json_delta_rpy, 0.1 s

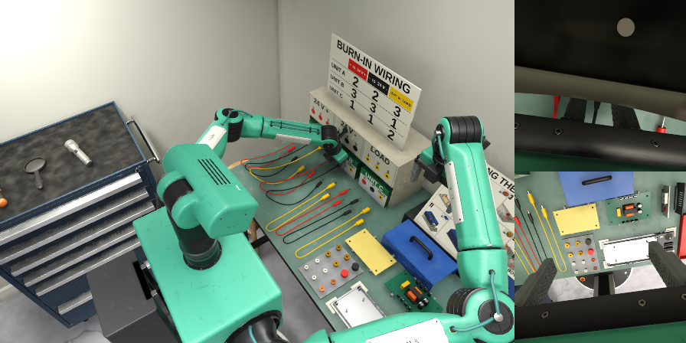R 645 -95 1215, 0 0 -100, 0 -100 0, 110. L 756 364 849, 39 0 -92, 1 -100 0, 26. Base. Camera 1 -417 2004, 29 60 -75, 86 -50 -7

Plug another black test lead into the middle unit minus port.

{"right": {"position": {"x": -0.3, "y": -0.1, "z": 0.2}}, "left": {"position": {"x": -0.6, "y": 0.0, "z": -0.6}}}
